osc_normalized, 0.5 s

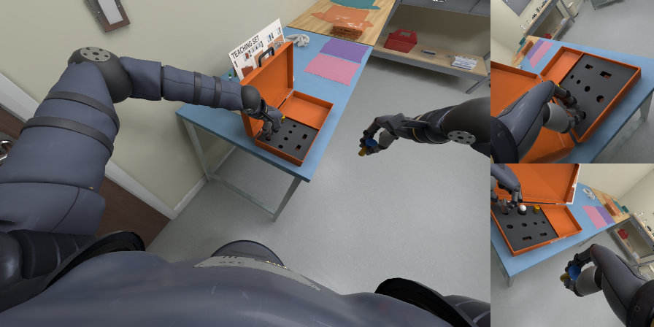R 470 -300 172, 0 0 -100, 100 8 0, 10, tips 15 32 125, 24 57 126, 6 56 125, -10 43 56, -22 42 51. L 582 -19 72, 4 0 -100, -74 67 -2, 11, tips 14 -32 124, 24 -56 126, 7 -61 125, -10 -43 56, -22 -42 51. Base. Head 9 57. Camera 119 10 549, 53 8 -84, 15 -99 0

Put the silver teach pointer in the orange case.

[0.000, 0.000, 0.000, 0.000, 0.000, 0.000, 1.00, 0.000, 0.000, 0.000, 0.000, 0.000, 0.000, 0.000, 0.000, 0.000, 0.000, 0.000, 0.000, 0.000, 0.000, 0.000, -0.004, -0.004, -0.043, -0.006, -0.014, 0.000, 1.00, 0.007, 0.000, 0.000, 0.000, 0.000, 0.000, 0.000, 0.000, 0.000, 0.000, 0.000, 0.000, 0.000, 0.000, 0.000, 0.000, 0.000, 0.000, 0.000, 0.000]
